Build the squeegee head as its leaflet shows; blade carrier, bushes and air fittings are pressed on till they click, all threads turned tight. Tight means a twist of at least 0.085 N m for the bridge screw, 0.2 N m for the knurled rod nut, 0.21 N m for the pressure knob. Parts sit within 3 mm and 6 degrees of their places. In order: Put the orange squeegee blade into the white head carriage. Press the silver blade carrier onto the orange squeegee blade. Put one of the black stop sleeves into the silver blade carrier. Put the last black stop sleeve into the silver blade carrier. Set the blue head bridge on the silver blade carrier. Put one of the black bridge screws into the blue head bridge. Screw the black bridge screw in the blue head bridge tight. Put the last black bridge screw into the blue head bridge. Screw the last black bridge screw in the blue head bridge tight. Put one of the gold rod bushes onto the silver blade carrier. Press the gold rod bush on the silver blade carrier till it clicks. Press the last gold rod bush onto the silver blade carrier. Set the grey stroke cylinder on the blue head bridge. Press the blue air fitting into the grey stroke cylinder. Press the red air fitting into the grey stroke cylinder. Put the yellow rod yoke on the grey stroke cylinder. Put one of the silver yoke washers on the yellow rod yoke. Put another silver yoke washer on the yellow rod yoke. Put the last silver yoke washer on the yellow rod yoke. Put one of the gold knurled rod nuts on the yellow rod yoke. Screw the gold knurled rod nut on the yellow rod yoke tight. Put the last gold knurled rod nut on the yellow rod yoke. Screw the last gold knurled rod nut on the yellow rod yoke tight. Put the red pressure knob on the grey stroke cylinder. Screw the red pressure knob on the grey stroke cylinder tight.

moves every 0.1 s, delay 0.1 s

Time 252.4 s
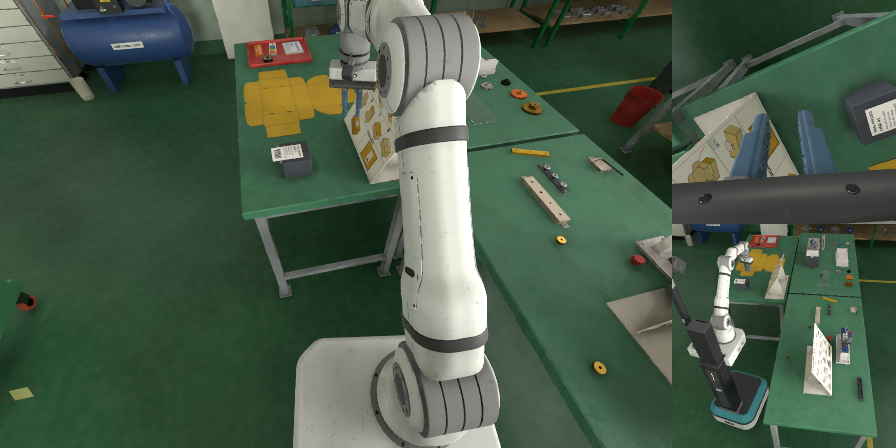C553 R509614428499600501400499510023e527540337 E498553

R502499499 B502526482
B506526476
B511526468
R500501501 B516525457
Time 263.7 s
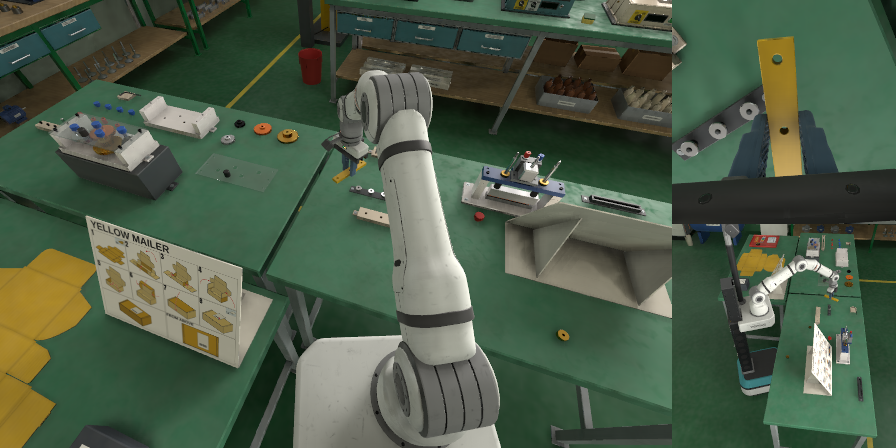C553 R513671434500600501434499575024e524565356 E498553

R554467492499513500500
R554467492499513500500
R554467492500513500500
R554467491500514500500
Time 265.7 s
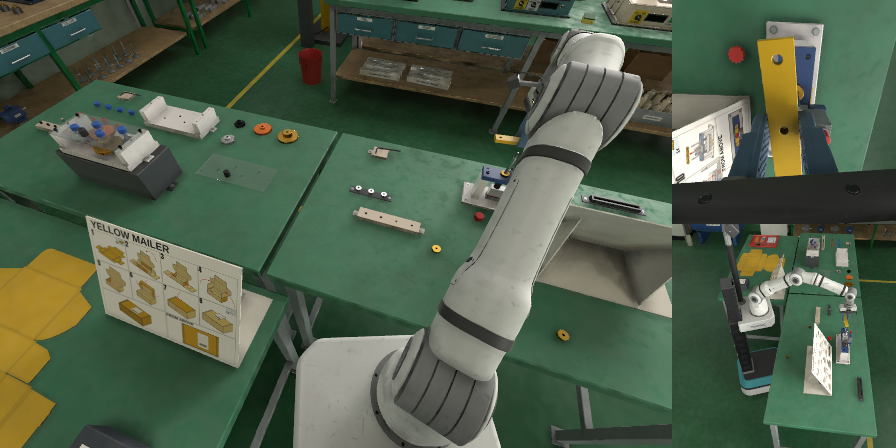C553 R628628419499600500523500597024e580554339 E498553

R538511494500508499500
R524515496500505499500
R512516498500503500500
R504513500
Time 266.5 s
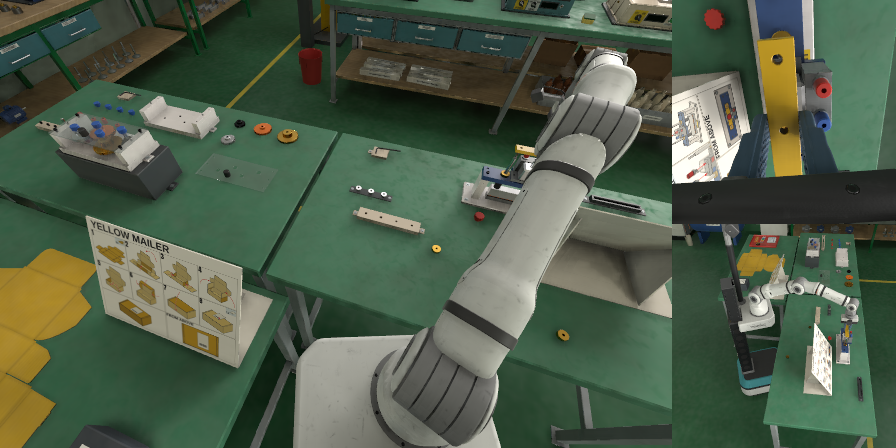C553 R643636417500600500533500595024e591565341 E498553

hold
R500500500
R500502501501500500500
R500506501
R500508501
R500511500
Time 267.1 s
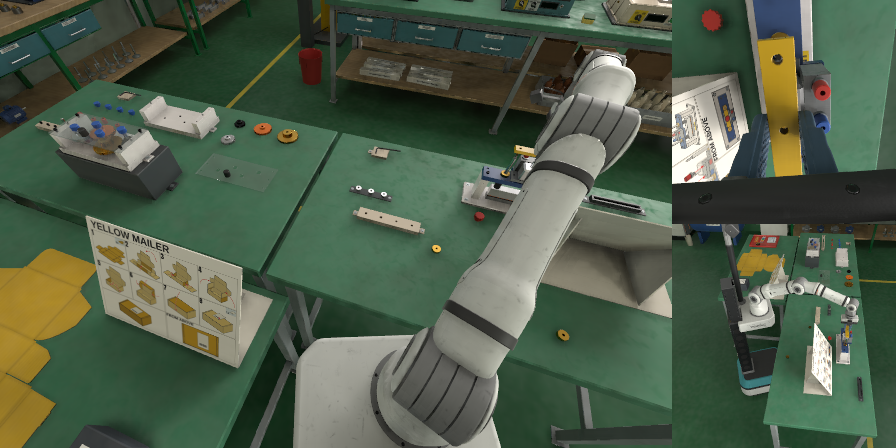C553 R643637417500600501533499595024e591566341 E498553

R500512500
R499511500
R499507500
R499503500
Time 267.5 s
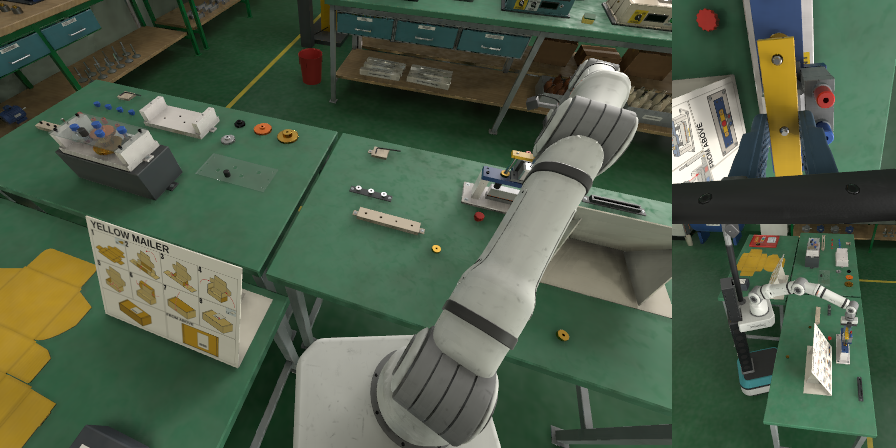C553 R643642417500600501533499595024e591567341 E498553

hold
hold
R499500500500500500512
hold
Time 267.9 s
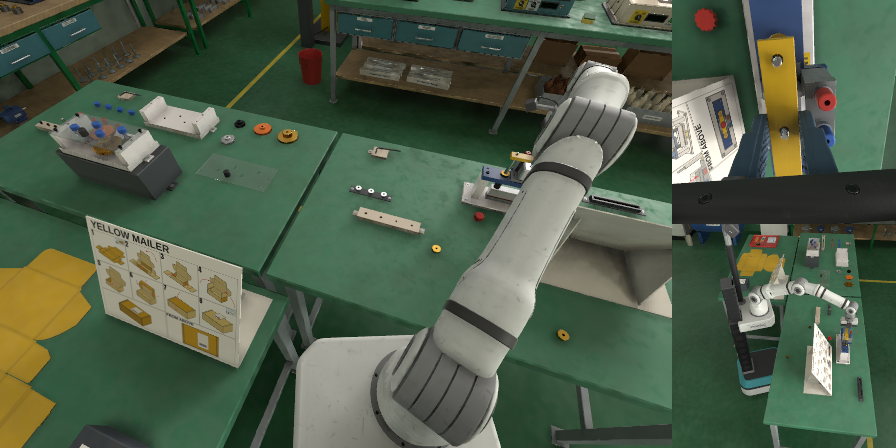C553 R643643417500600501533499594024e591567342 E498553

R500500500
hold
hold
R500499500
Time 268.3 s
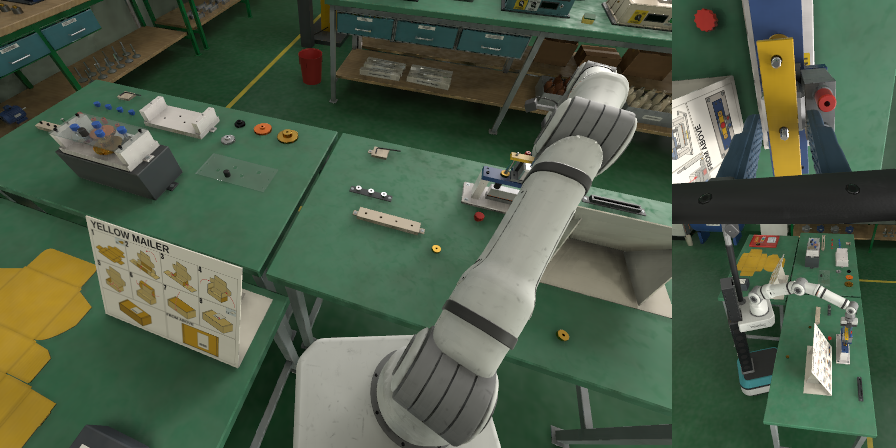C553 R643643417500600501533499595036e591567342 E498553

R500496500
R500491500
R499485500
R497478500
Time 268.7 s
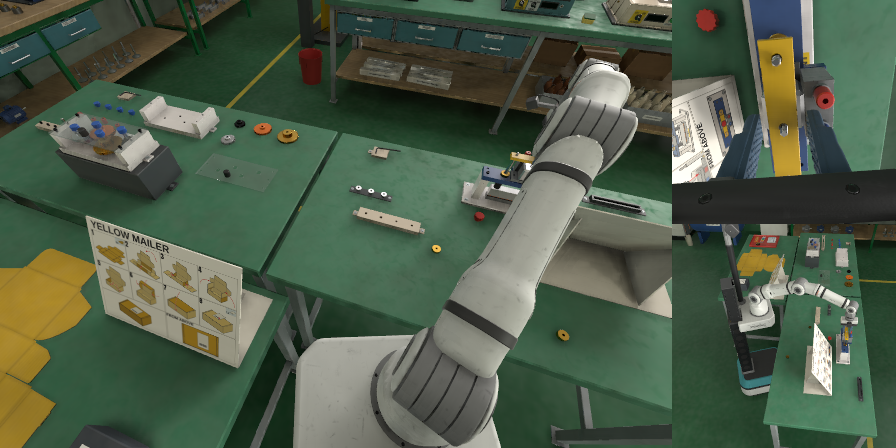C553 R643641417500600501533499595036e591567341 E498553

R494473500
R483475501
R470481503
R454489505500499500500
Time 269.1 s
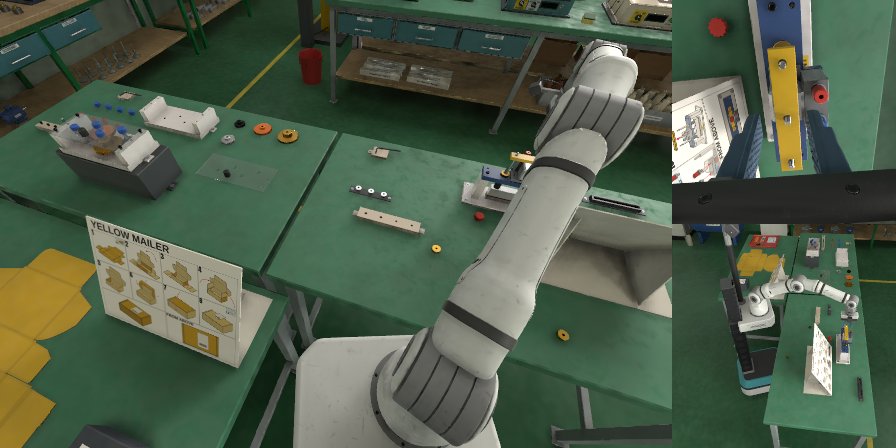C553 R638631418500600501533499594036e588562340 E498553

R444494507
R437498507
R436500507500499500500
R436502507
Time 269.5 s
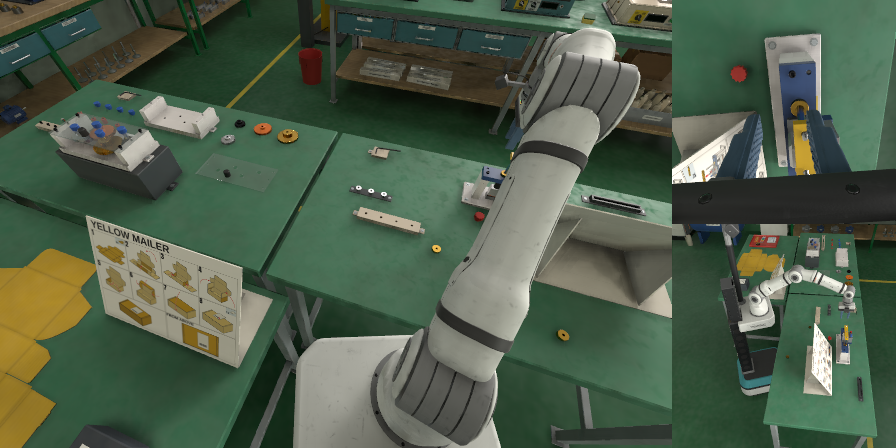C553 R616629420500600501532499595036e577551338 E498553

R436505507
R437511507
R440517507500499501500
R442524506
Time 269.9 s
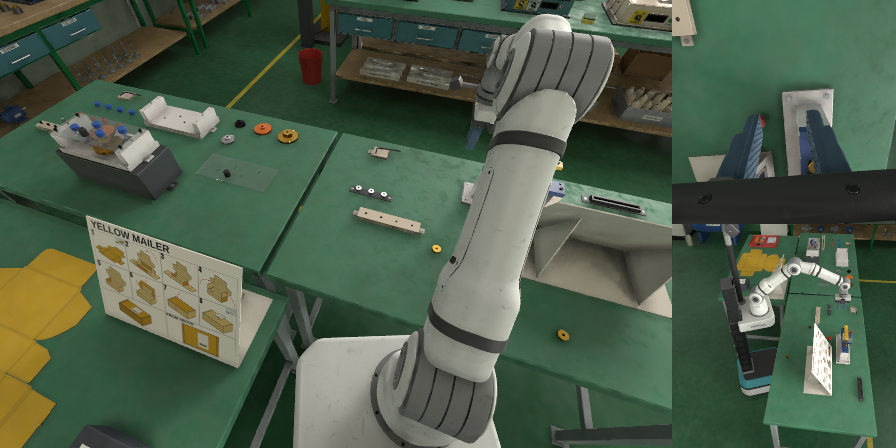C553 R590632422500600501531499595036e564544338 E498553

R443528506500499500500
R443531506500499500500
R444531507
R444531507
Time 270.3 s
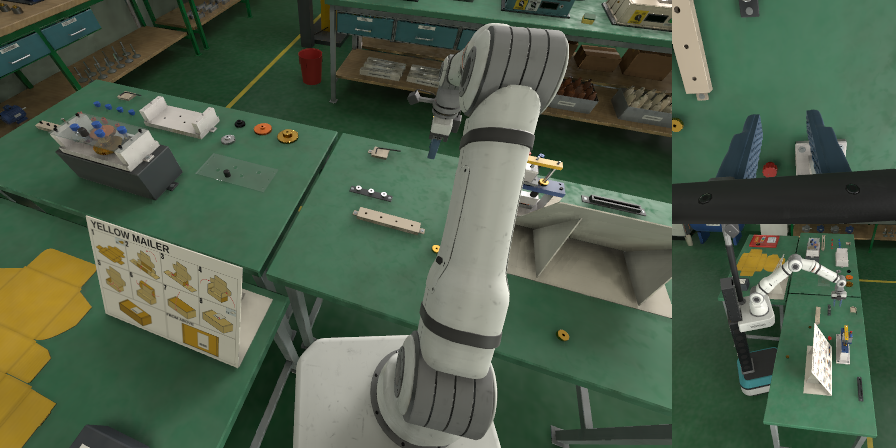C553 R567644425500600501530499595036e554544341 E498553

R444531506500499500500
R443531506
R444531506
R445531507500499501500
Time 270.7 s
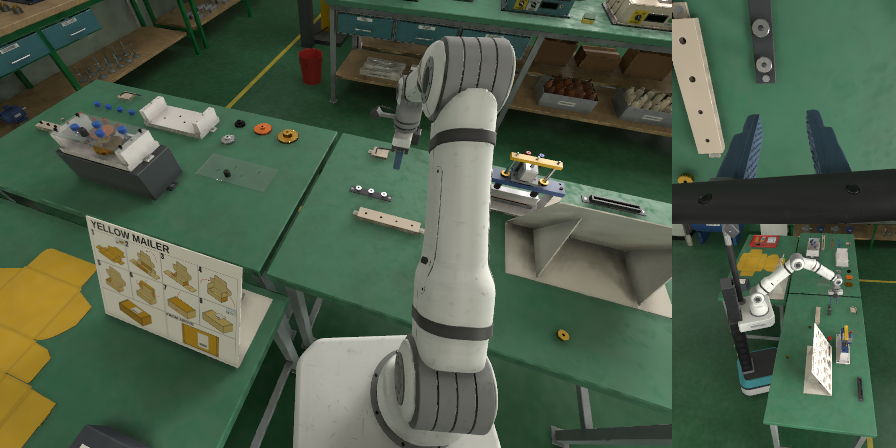C553 R544657427501600500529499596036e543549346 E498553

R447530506
R453526505
R462520504
R475513503
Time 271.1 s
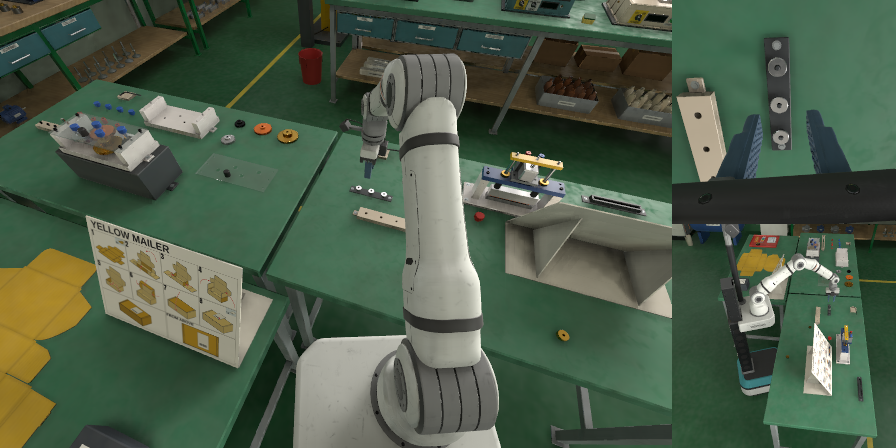C553 R524668429500600500528500596036e533556351 E498553

R487507502
R495502501501499500500
hold
hold
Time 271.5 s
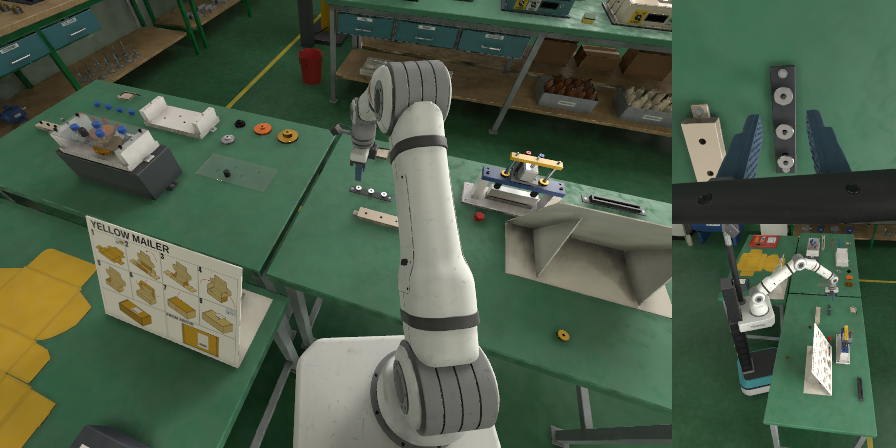C553 R519671429500600501527499596036e529559353 E498553

hold
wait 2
R500504500500499500503
R500510500500498501500
R500520500500497501500
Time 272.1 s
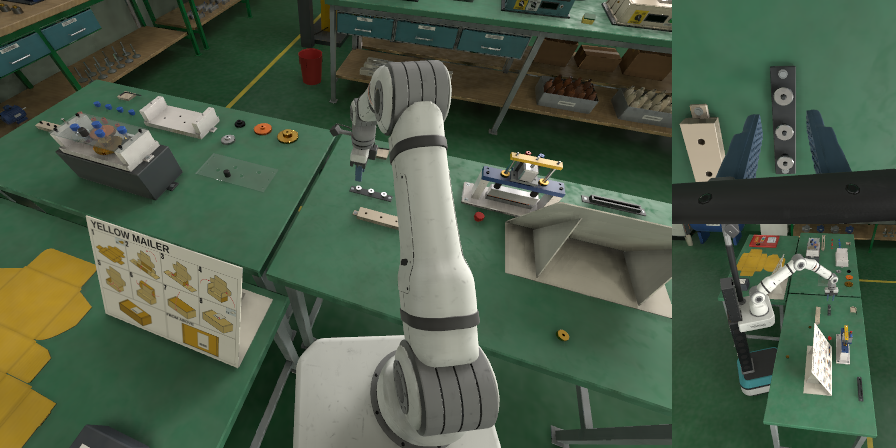C553 R519672429500600501527499596036e529559353 E498553

R500527500500497500500
R499530500
R499527500500499500500
R500519500
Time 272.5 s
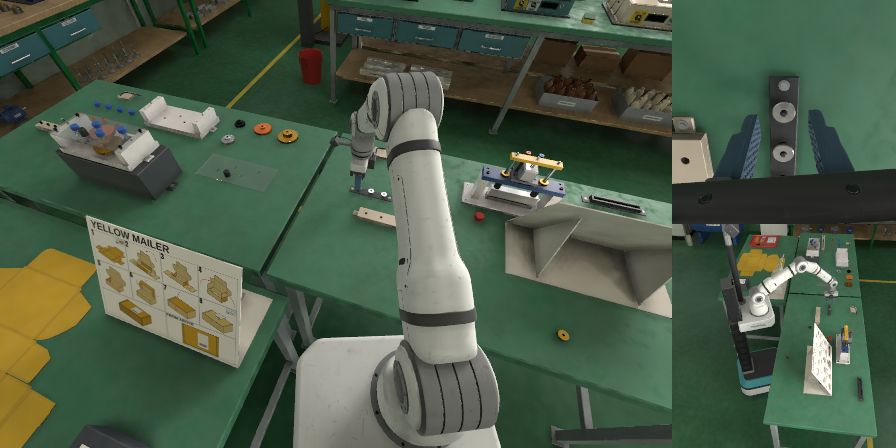C553 R519682429500600501523499597039e529565356 E498553

R501512499
R500505500500500500500
hold
hold
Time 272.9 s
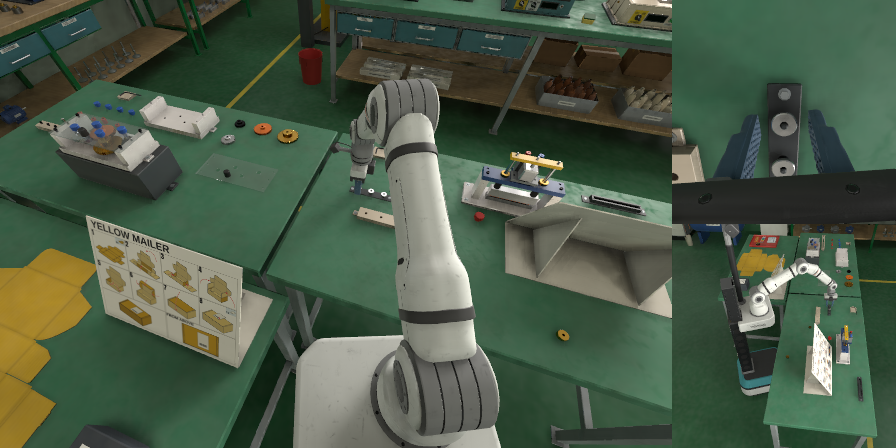C553 R519687429500600501523500597039e529568358 E498553

hold
R500499500500500500461
hold
hold
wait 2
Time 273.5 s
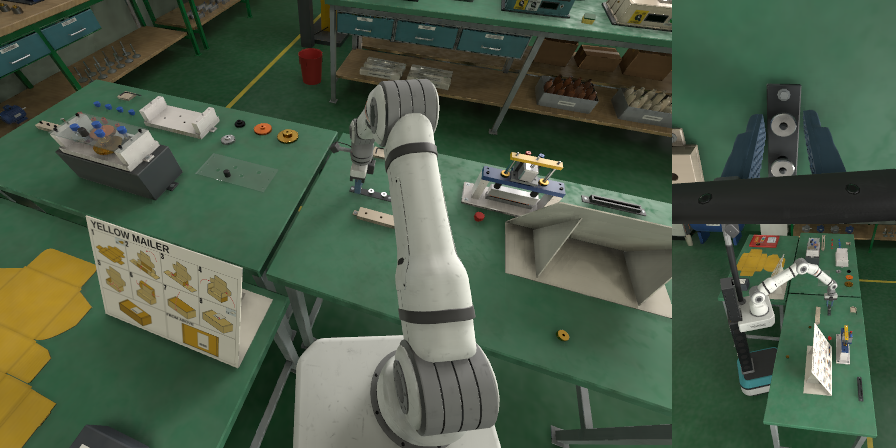C553 R519687429500600500523500597026e528568358 E498553

hold
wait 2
R500499499
R500498499
R500494500
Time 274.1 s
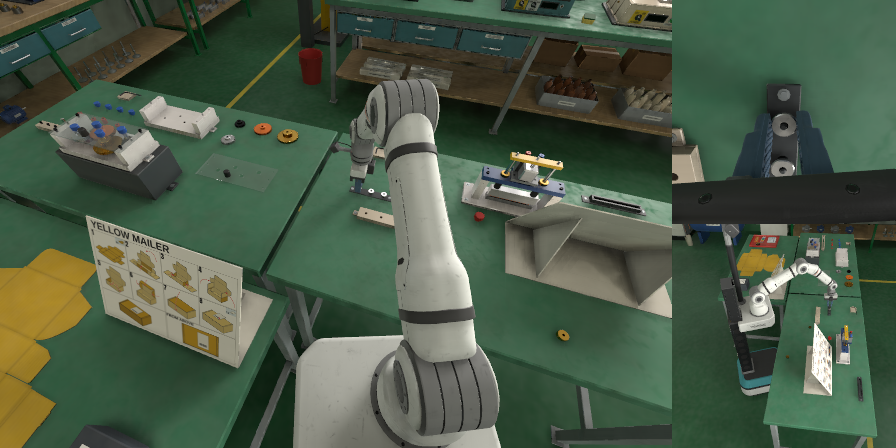C553 R519687429500600500523500597020e528568358 E498553

R500488500
R503481499
R509474498
R519470497500499500500
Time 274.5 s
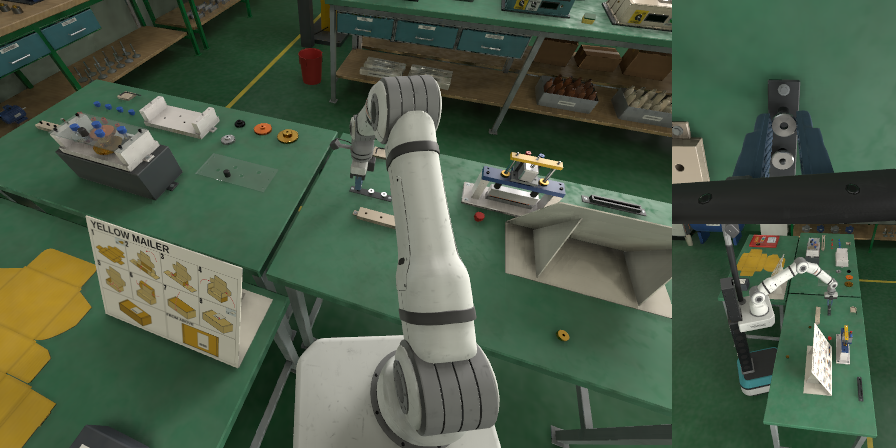C553 R519683429500600501523499597020e529565357 E498553

R532467496
R544467494500498500500
R552467492
R556467492499498500500
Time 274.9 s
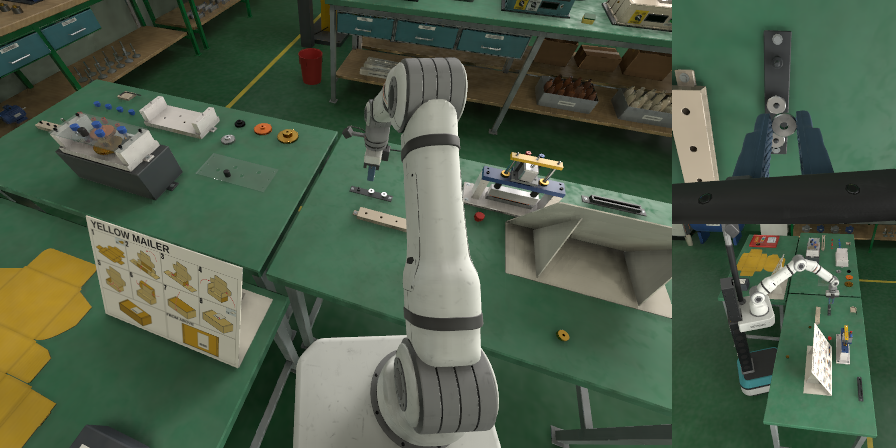C553 R531670428500600501522499598020e535557352 E498553

R557467491499498500500
R557467492500498499500
R557468492500498499500
R557467492
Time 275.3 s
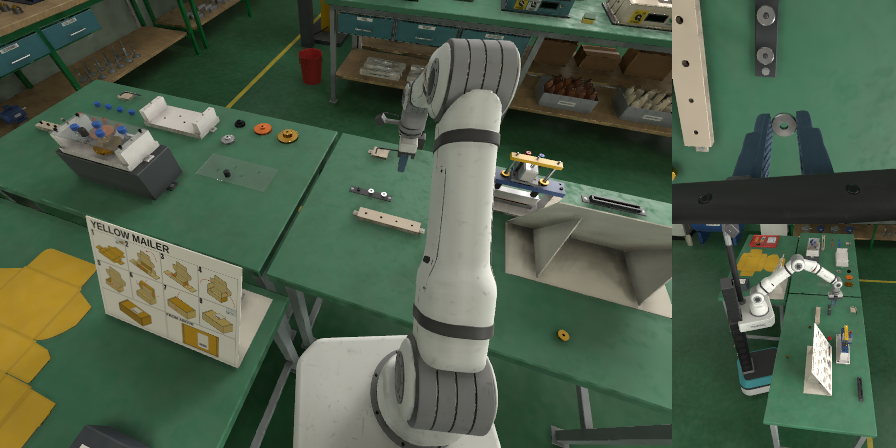C553 R553657425499600501519499598020e547549346 E498553

R557467492500498500500
R557467491500498500500
R557467491500498500500
R558469492499498499500
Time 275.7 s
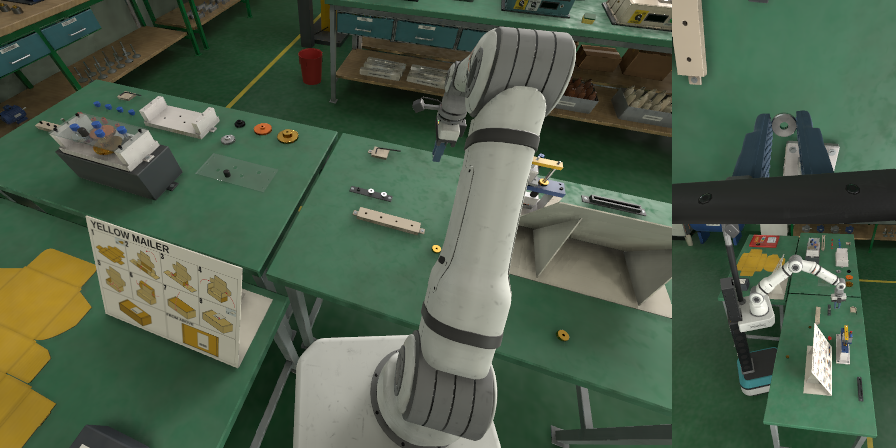C553 R576644422499600501516499599020e557544340 E498553

R558471492499498499500
R559476492500498499500
R560482492500498500500
R562490491500498500500
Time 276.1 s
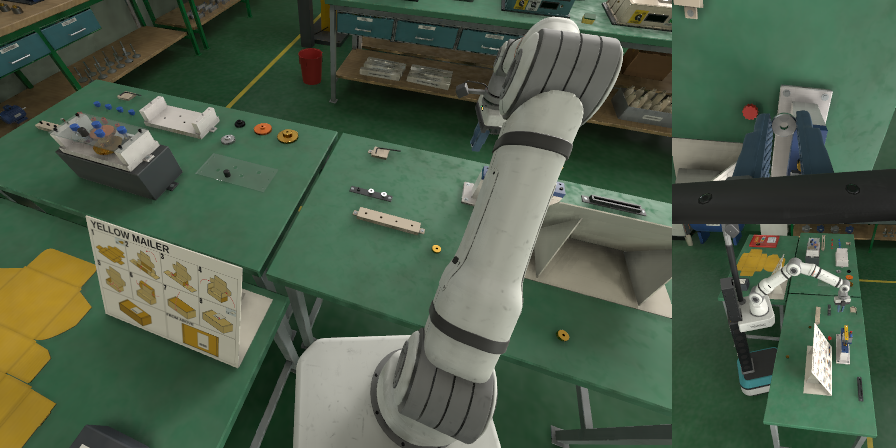C553 R600632420500600501513499599020e567544337 E498553

R564496491500498500500
R564499491500498499500
R564500491500498499500
R563501492
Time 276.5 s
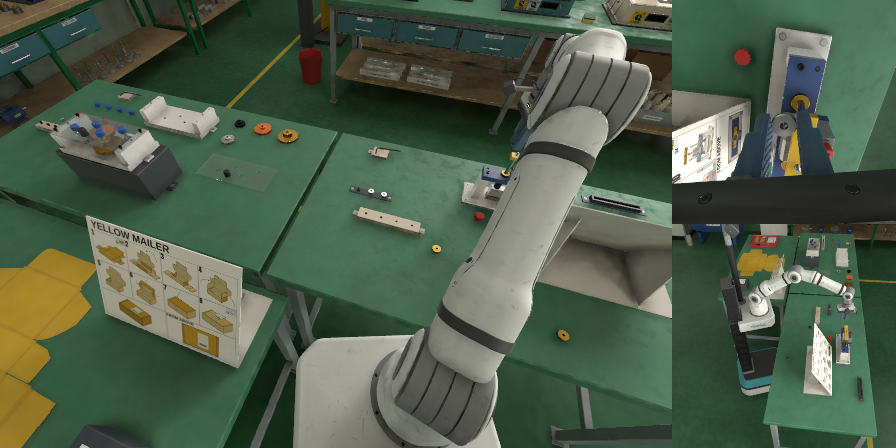C553 R625629416499600501510499599020e580551337 E498553

R562502492500498500500
R554506492
R542512494
R526516496
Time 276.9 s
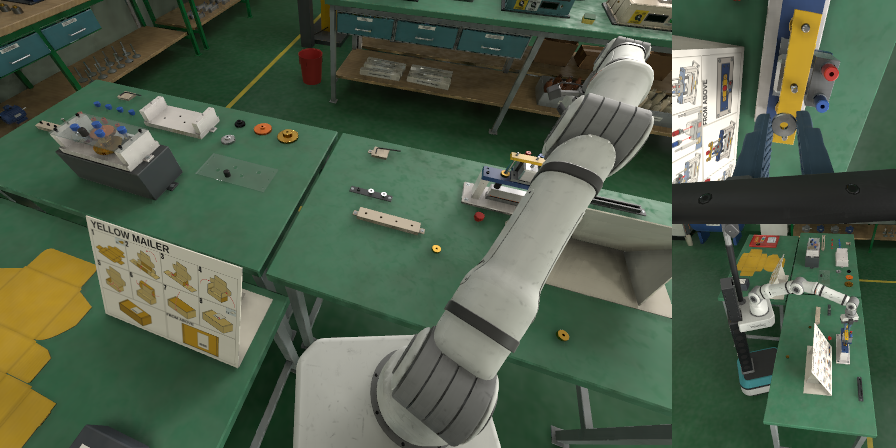C553 R649630414499600501508499600020e594567339 E498553

R513517498500499499500
R505513500
R501509500
hold
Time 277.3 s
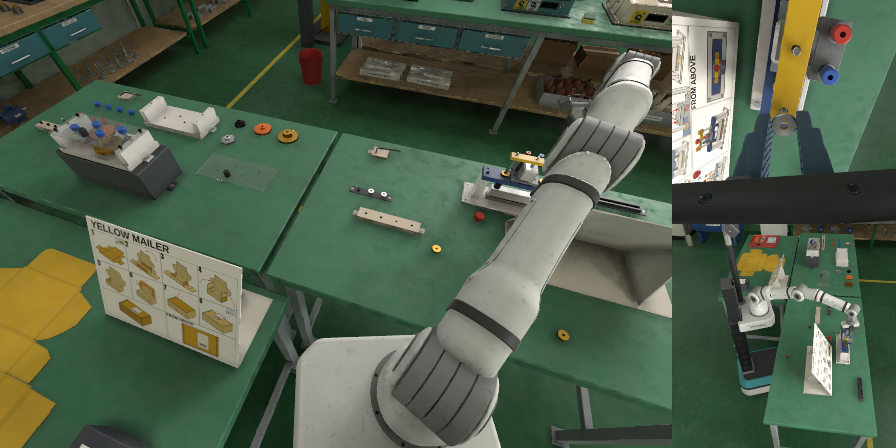C553 R657636413500600501507499600020e598574340 E498553

R500501500
hold
hold
R500501499
R500503499
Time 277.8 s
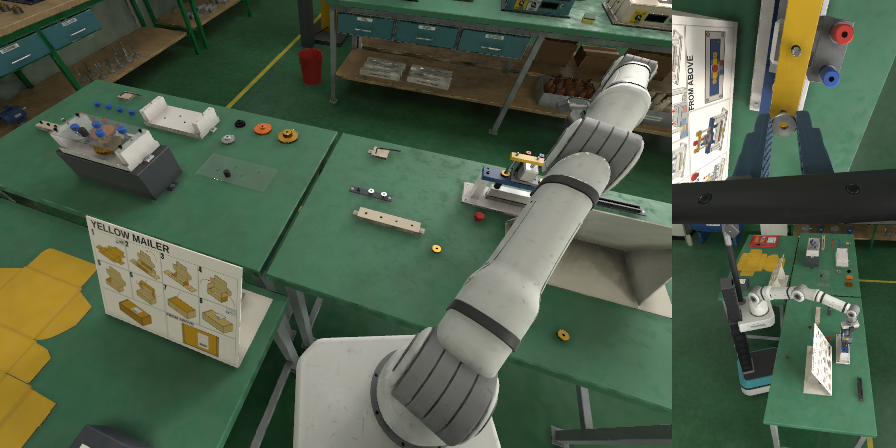C553 R657637413500600501507499600020e598575340 E498553

R500506499
R499508499500501501500
R499507500
R500505500
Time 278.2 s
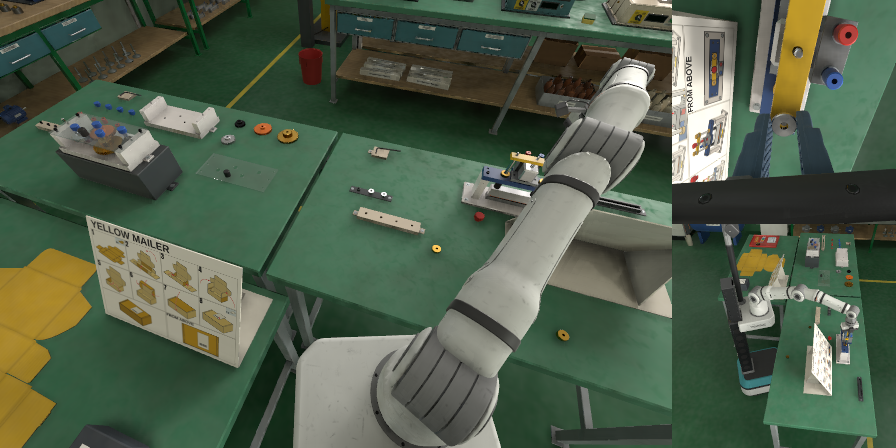C553 R657640412500600501507499600020e599575340 E498553

hold
hold
hold
R500500500500500500519
hold
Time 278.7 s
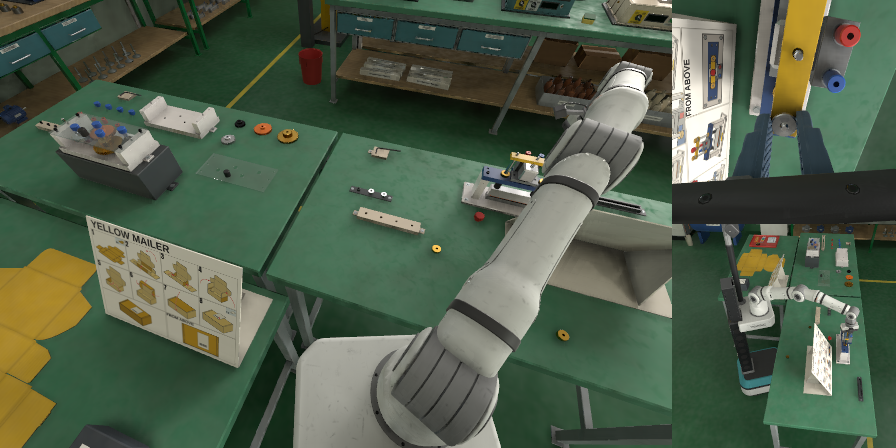C553 R657641413499600501508499600020e599575340 E498553

hold
hold
hold
hold
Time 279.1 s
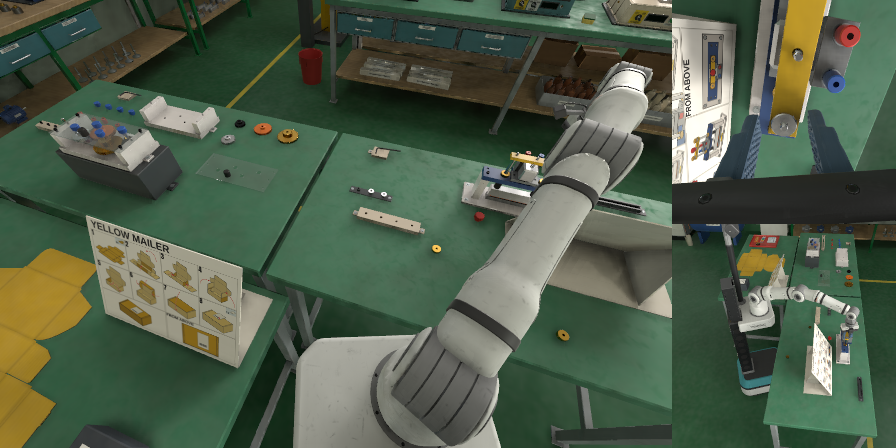C553 R657641413499600501508499600039e599575340 E498553

hold
R500498499
R500496499
R500491500
R499486500
R493481501
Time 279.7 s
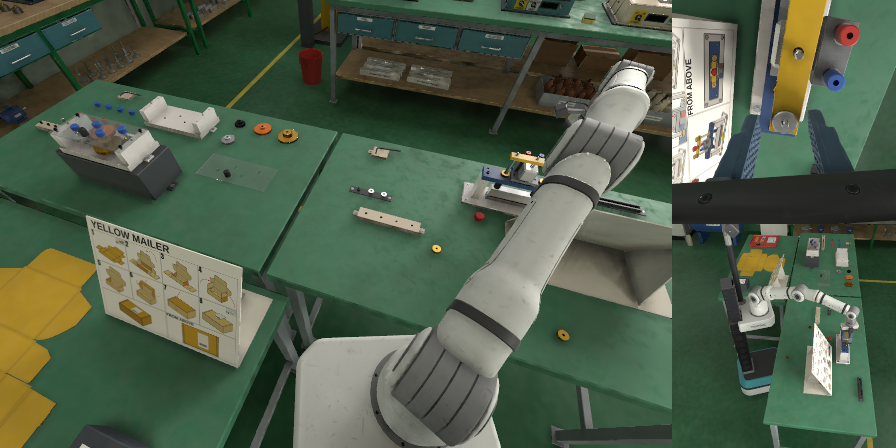C553 R657639412499600501508499600039e599575340 E498553

R485479501
R471482503500499500500
R458487505
R445493507
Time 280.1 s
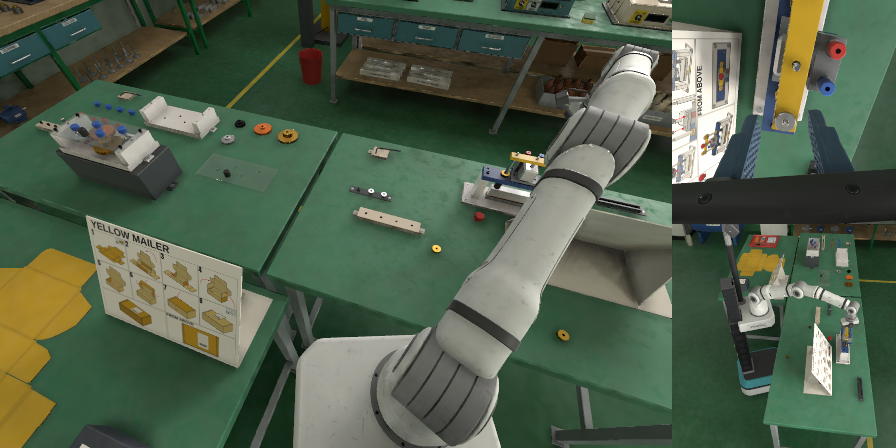C553 R651632413500600501507499600039e595568339 E498553

R439497508500499500500
R436500508
R436500508
R437503507
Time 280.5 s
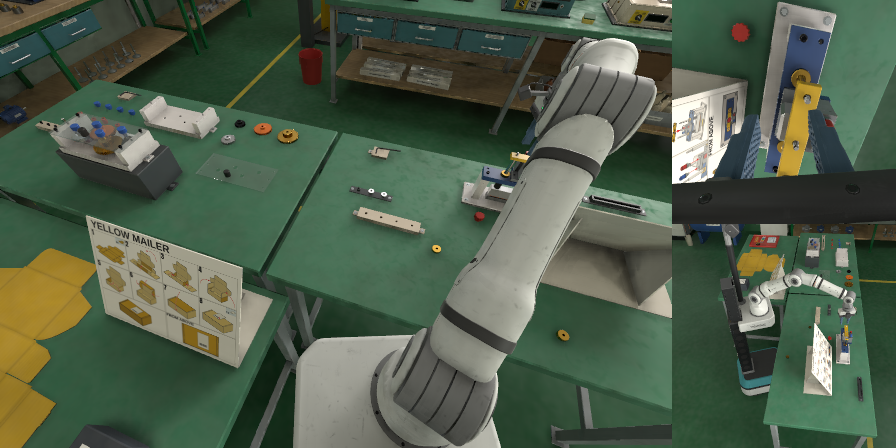C553 R628631416500600501506499600039e581552337 E498553

R438506507500499500500
R440513507
R442519508
R443525507500499501500
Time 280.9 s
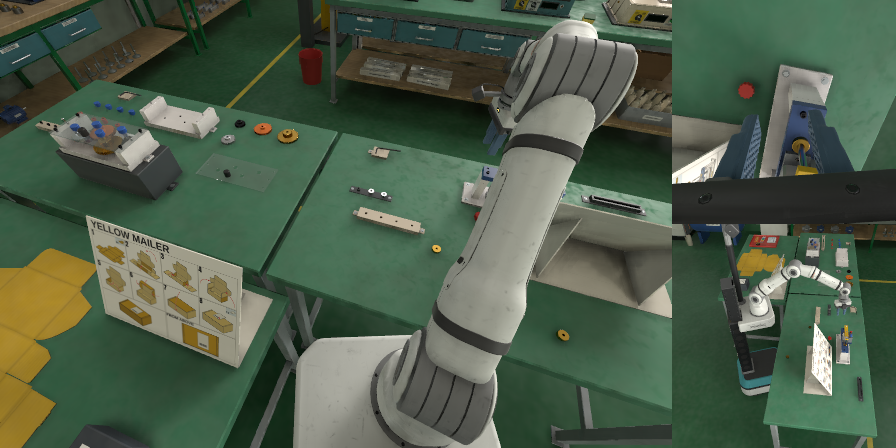C553 R603633418500600501505499600039e569544336 E498553

R444528507
R444528507
R444528507500499500500
R444529507
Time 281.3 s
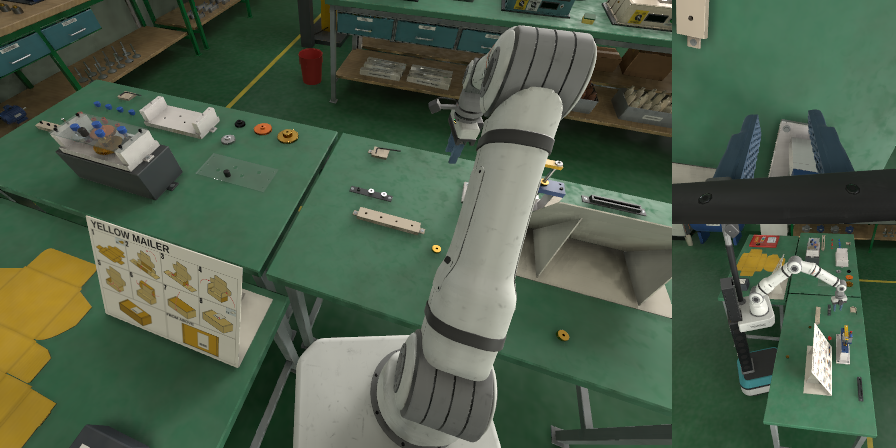C553 R580644421500600501505499600039e559544340 E498553

R444529507
R444529507500499501500
R444528507
R445528506
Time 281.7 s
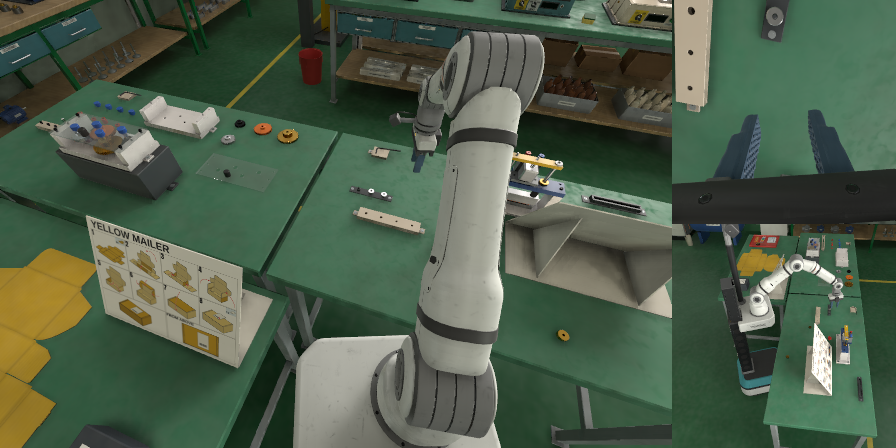C553 R557656423500600500503500600039e549547345 E498553

R447527507
R454524505
R463519505501499500500
R476512503
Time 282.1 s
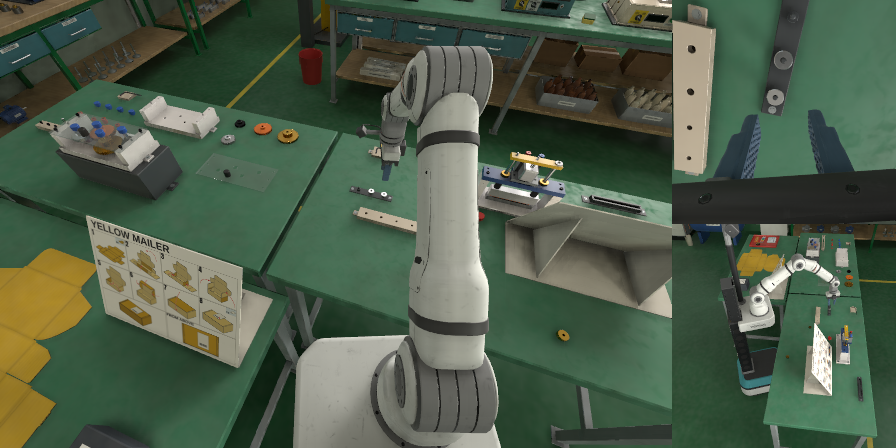C553 R536667425500600500503500600039e538553350 E498553

R487506501
R496502500500500501500
R499500500
hold
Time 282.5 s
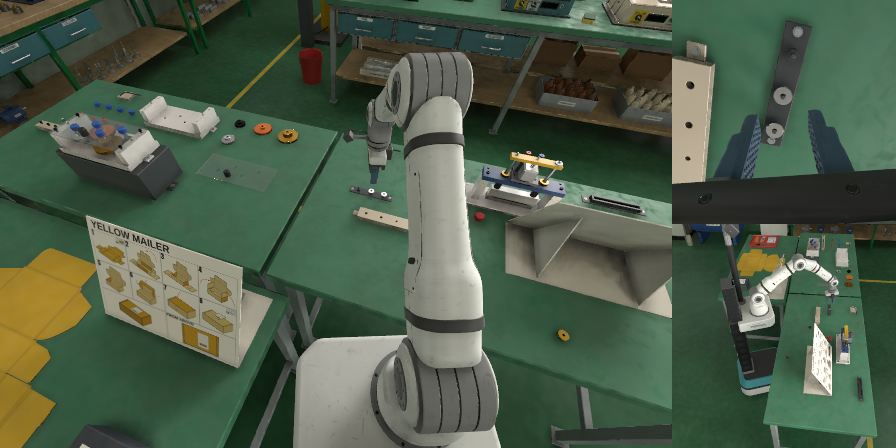C553 R529670426500600501502499600039e535555351 E498553

hold
hold
R500504500
R500510500
R500521499
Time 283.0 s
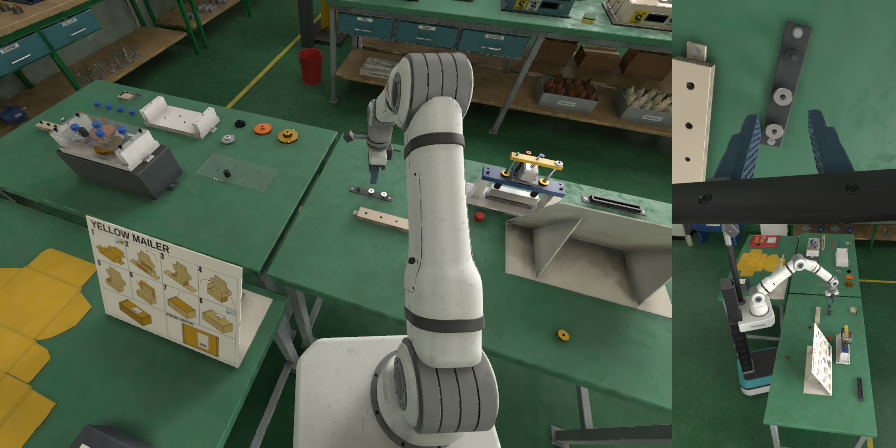C553 R529671426499600501502499600039e535556352 E498553

R500529499
R501531499
R500527500
R500519500
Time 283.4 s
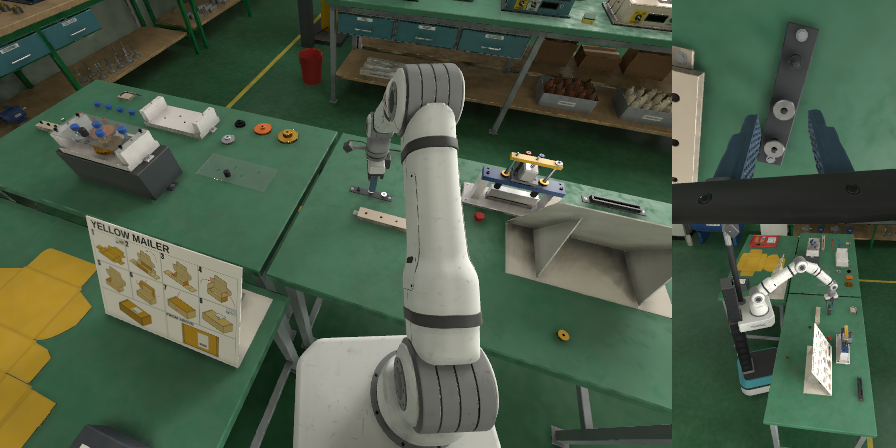C553 R529681426499600500502500600039e535561355 E498553

R500512500
hold
hold
hold
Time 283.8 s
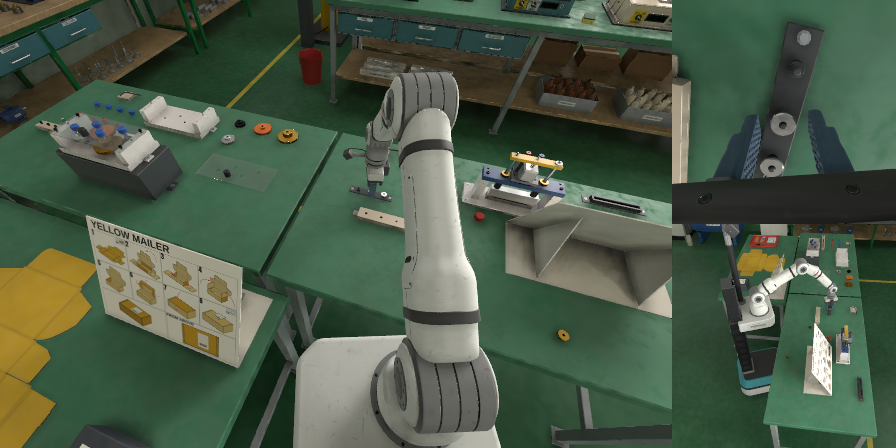C553 R530686426499600501502499600039e535565357 E498553

R500500499500500500462
hold
hold
hold
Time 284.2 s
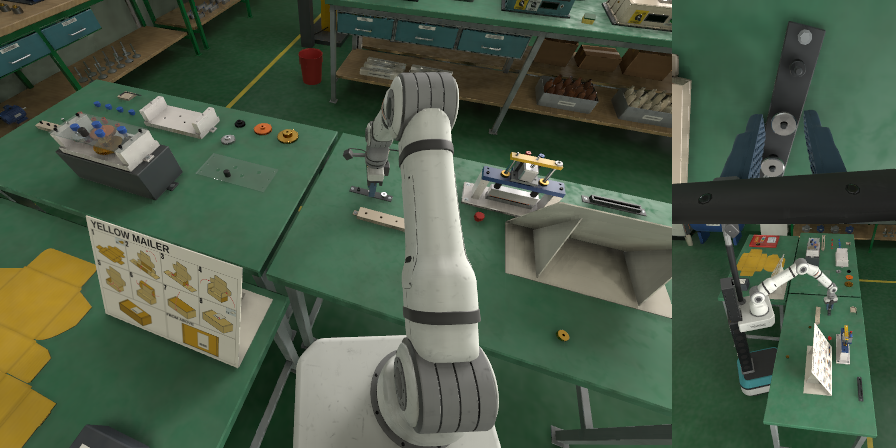C553 R530686426499600501502499600027e535565357 E498553

hold
hold
R500499500
R500498500
R500494500
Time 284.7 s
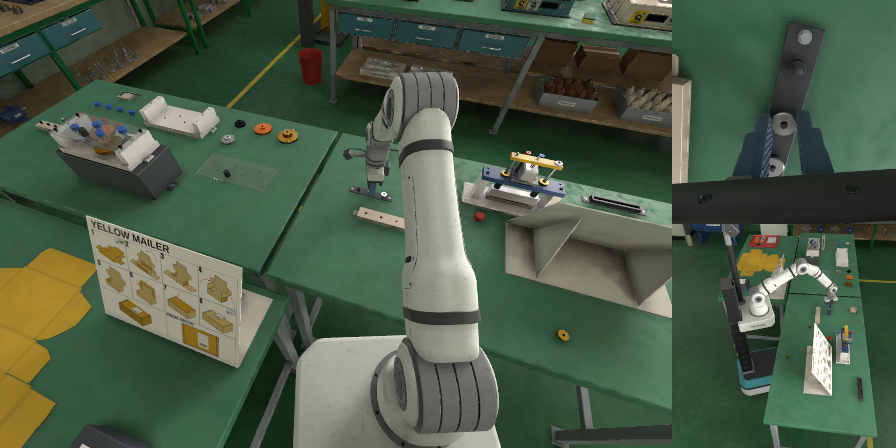C553 R530686426499600501502499600020e535565357 E498553

R500489500
R502482500
R506476499500499500500
R515471498
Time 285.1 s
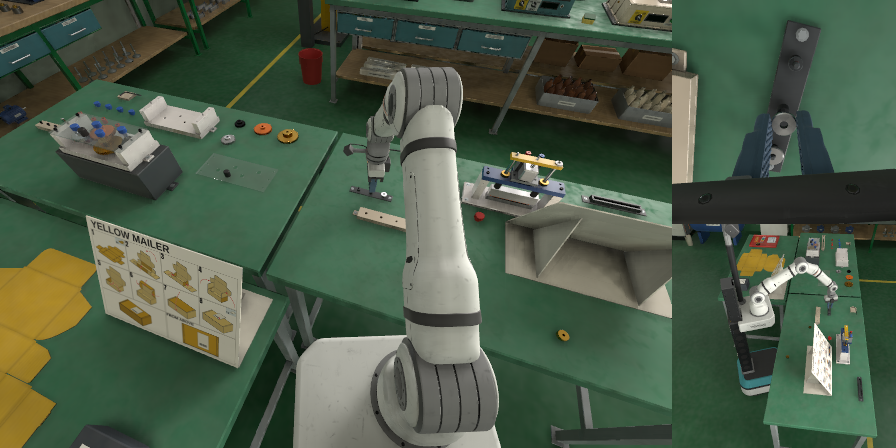C553 R530681426499600501502499600020e535562356 E498553

R525467497499498500500
R536465496
R545465495500498499500
R550464495500497499500
